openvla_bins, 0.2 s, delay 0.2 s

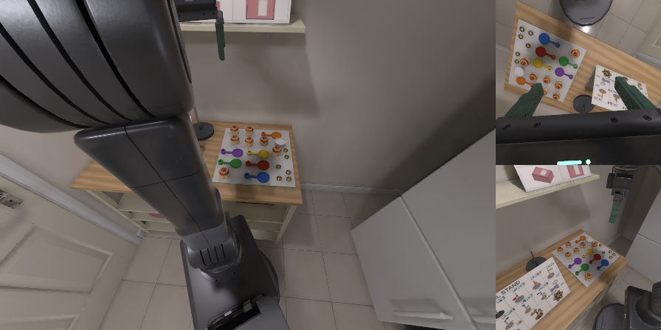R -124 -269 414, 0 64 77, -91 31 -26, 110. Base. Head -24 50. Camera 1578, 0 -64 -77

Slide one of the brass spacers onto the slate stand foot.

127 128 128 128 128 128 255 128 127 128 128 128
